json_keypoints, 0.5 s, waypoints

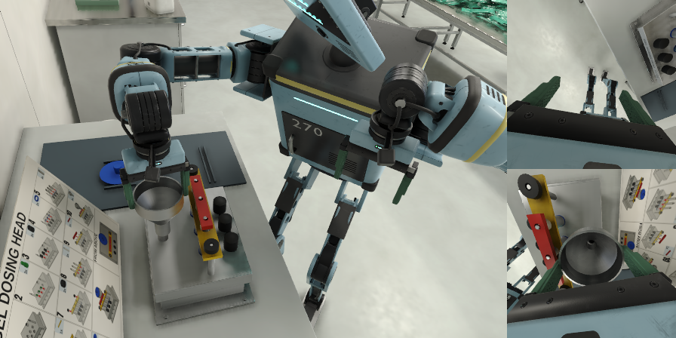R 556 -197 1029, 0 1 -100, 82 -57 0, 103. L 361 175 1122, -1 0 -100, 0 -100 0, 110. Base. Camera 964 227 1612, -67 -34 -65, -51 85 8
{"right": {"points": [555.7, -198.1, 1148.8, 505.7, -161.8, 1029.0, 607.0, -231.4, 1028.6]}, "left": {"points": [362.5, 175.3, 1241.9, 361.5, 110.5, 1121.9, 361.4, 240.5, 1122.1]}, "base": [0.0, 0.0, 0.000]}

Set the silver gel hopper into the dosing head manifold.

{"right": {"points": [556.7, -199.9, 1144.6, 510.3, -166.1, 1024.7, 604.3, -230.7, 1024.4]}, "left": {"points": [362.3, 175.3, 1242.1, 361.3, 110.5, 1122.0, 361.2, 240.5, 1122.2]}, "base": [-0.1, 0.1, 0.000]}
